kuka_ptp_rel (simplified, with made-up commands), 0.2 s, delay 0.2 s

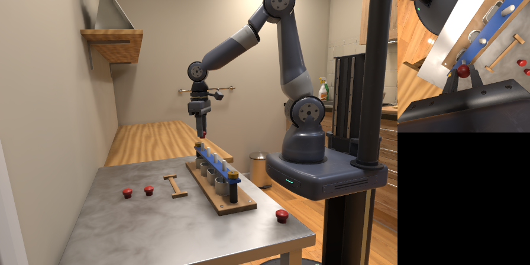R joints 23 20 101 0 60 13, 397 -143 157, -1 0 -100, 60 80 0, 28. Torso joints 529. Base. Camera 644 725 342, -26 -95 -20, -96 27 -6

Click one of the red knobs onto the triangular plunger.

PTP_REL {A1 -0.02, A2 0.19, A3 0.09, A4 0.00, A5 -0.28, A6 0.02}
GRIP(0.0)
